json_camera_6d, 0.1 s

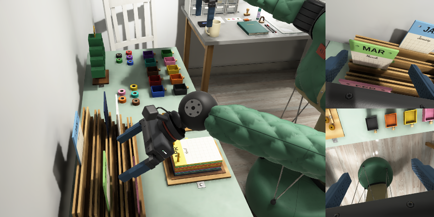R 156 -346 1033, -1 78 62, -24 -61 76, 110. L -93 114 644, -82 52 24, -17 -62 77, 110. Camera 684, 1 -78 -62
{"right": {"position": [0.156, -0.346, 1.033], "rotation": [-0.972, 0.142, -0.189, -0.237, -0.607, 0.758], "gripper": 0.110}, "left": {"position": [-0.093, 0.114, 0.644], "rotation": [-0.549, -0.592, -0.591, -0.165, -0.616, 0.770], "gripper": 0.110}}

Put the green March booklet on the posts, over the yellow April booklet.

{"right": {"position": [0.156, -0.346, 1.033], "rotation": [-0.972, 0.141, -0.190, -0.237, -0.607, 0.759], "gripper": 0.110}, "left": {"position": [-0.105, 0.116, 0.628], "rotation": [-0.445, -0.652, -0.614, -0.165, -0.614, 0.772], "gripper": 0.110}}
